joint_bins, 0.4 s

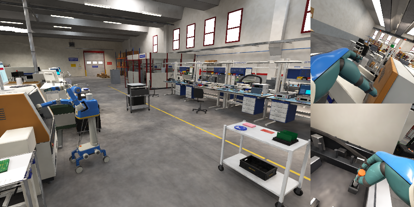R joints 69 70 -71 70 51 -85 131, 674 -550 937, 39 -11 -91, -26 -97 1, 12, tips 15 31 124, 21 56 125, 4 58 124. L joints 70 89 0 87 80 -79 83, 529 413 1476, 69 -63 -35, -70 -70 -14, 96, tips 15 12 123, 21 -106 124, 4 -106 125. Torso joints 546. Base. Camera 790 2941 1805, -62 -75 -23, -77 64 -1

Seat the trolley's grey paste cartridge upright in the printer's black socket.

127 127 128 127 128 129 128 0 128 132 126 128 127 127 128 128 128 129 128 127 128 128 128 128 255 128 128 128 128 128 128 128 128 128 128 128 128 128
